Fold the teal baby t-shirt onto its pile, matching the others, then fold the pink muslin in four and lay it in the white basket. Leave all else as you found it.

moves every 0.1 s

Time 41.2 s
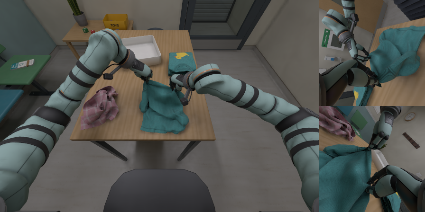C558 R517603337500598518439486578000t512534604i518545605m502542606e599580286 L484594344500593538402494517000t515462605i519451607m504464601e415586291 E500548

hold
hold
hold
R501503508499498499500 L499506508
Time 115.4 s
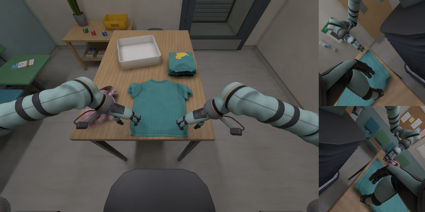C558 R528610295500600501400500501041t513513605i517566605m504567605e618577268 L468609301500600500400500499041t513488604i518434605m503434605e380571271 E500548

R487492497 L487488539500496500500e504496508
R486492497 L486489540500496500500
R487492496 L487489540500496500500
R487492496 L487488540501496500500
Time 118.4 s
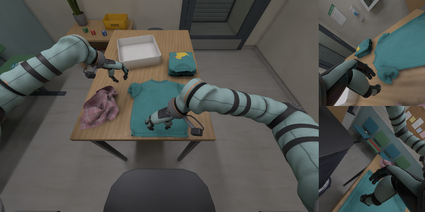C558 R498606293500600500400500501041t513513605i517566605m504566605e592581290 L455602351500600500418500443028t513479604i518439605m503438605e388564283 E500548

R482502500 L503504500501483500500t500505501
R481502500 L503504500501483500500
R481503499 L504505499500483500500
R482503500 L504504500500483500500
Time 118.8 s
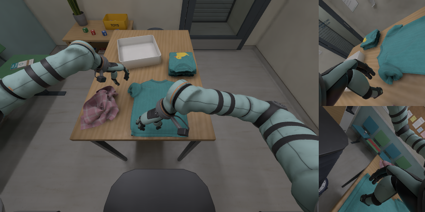C558 R490607293500600500400500501040t513513605i517566605m504566605e583583293 L456604351500600500435500424034t513484605i518438605m503438606e388564283 E500548

R482502500 L504504500500483500500
R482502500i500499500 L503504500500483500500
R482502500 L503505500501483500500
R482502500 L503505500501483500500
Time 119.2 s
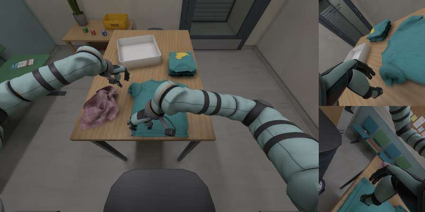C558 R482609294500600500400500501040t513513605i517566605m504566605e575584295 L457607352500600500457500410034t513484605i518438605m503438606e389565284 E500548

R482503500 L504504500500483500500
R482503499e481506500 L504504500500483500500
R482502500e481506500 L504505499500483500500
R483503500e483504500 L503505499500484500500
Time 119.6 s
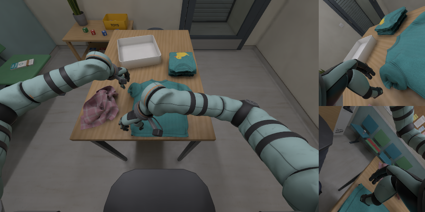C558 R474611294500600500400500501040t513513605i517565605m504566605e567586295 L458609352500600500479500402034t513484605i518438605m503438606e393568286 E500548

R490507499e490506497 L503508499500490501500
R497511499 L503512499
R500513499 L503514499
R501514499 L503514499
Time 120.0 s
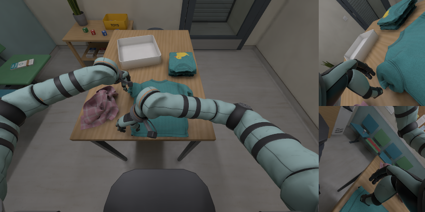C558 R470616294500600500400500501040t513513605i517565605m504566605e565589294 L459615352500600500491500400034t513484605i518438605m503438606e395571287 E500548

R501512499 L501512499
R501511499 L501510499
R501510499 L501509499
R501509499 L501509499
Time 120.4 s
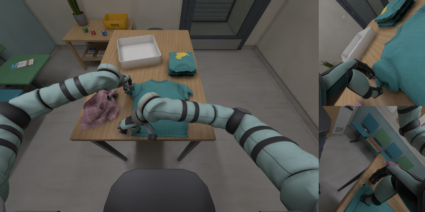C558 R470621294500600500400500501040t513513605i517565605m504566605e565592291 L460621352500600500491500400034t513484605i518438605m503438606e396574286 E500548

R501505499 L500505499
hold
Rt501500500
hold
Rt501503500i500497500m500497500 Lt500496500i500502501m500503500
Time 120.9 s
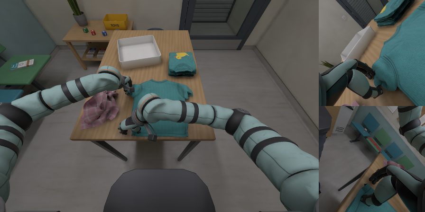C558 R470622295500600501400500501040t512513604i517565605m504566605e565592292 L459622352500600500491500400034t513484605i518437605m503438606e396575286 E500548

Rt501505500i500495500m500495500 Lt500494500i500504501m500506500
Rm500495500 Lt500494500i500504500
Ri500495500m500495500 Lt500495500i500506500m500506500
Ri500495500m500495500 Lt500495500i500507500m500506500
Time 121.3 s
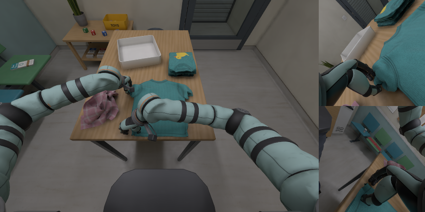C558 R470622295500600501400500501034t512514604i517560605m504560605e565592292 L459622353500600500491500400023t513478605i518441606m503444606e396575286 E500548

Rt501505500m500495500 Lt500496500m500506500
Rt501500500i500495500m500495500 Lt500496500i500507500m500506500
Ri500495500m500495500 Lt500495500i500508500m500506500
Rm500495500 Lt500495500m500506500
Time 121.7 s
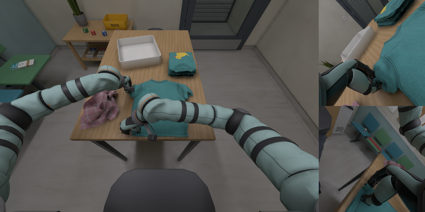C558 R470622295500600501400500501028t512514604i517554605m504554605e565592292 L459622353500600500491500400011t513473605i518447606m503451606e396575286 E500548

Ri500495500m500495500 Lt500495499i500508499m500506499
Ri500495500m500495500 Lt500495499i500508499m500506499
Ri500495500m500495500 Lt499495499i500507499m500506499
Ri500495500m500495500 Lt499496500i500507499m500505500
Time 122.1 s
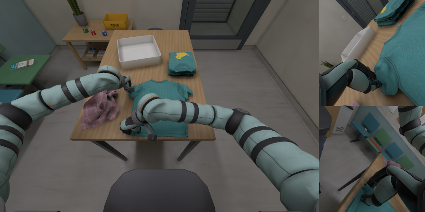C558 R470622295500600501400500501023t512514604i517549605m504548605e565592292 L459622353500600500491500400001t513469604i518455606m503457605e396575286 E500548

Ri500495500m500495500 Lt500495500i499502499m500505500
Ri500495500m500495500 Lt500492498i499507498m501503499
Ri500494499m500495499 Lt502477491i498517493m501509495
Ri500494499m500494500 Lt504465481i497525487m502513492
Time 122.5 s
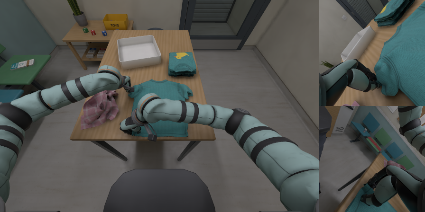C558 R470622295500600501400500501017t512514604i517543606m504542605e565592292 L459622352500600500491500400000t513470605i518457606m503459606e396575286 E500548

Rt501503500m500497500 Lt505462478i497527485m502515491
Rt501517498i499493497m500497498 Lm502509494
Rt503531492i498485492m501493495
Rt504539485i498480488m501490493
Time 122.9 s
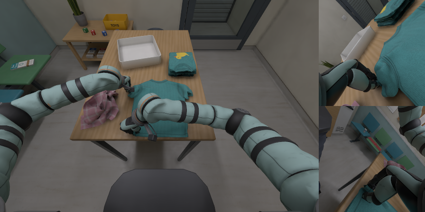C558 R470622295500600501400500501001t512523603i517535603m504537604e565592292 L459622352500600500491500400000t513468605i518457606m504468601e396575286 E500548

Rt504532486i498482489m500490495
hold
Rt504532485i497481487m501490494
Rt505534484m501490494
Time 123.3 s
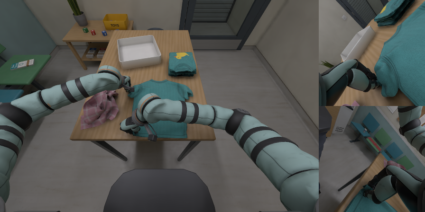C558 R470622295500600501400500501000t512524603i517536603m504536604e565593292 L459622352500600500491500400000t513468605i518457606m504469601e396575286 E500548

hold
Rt505535484
hold
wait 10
R500500500 L499497500
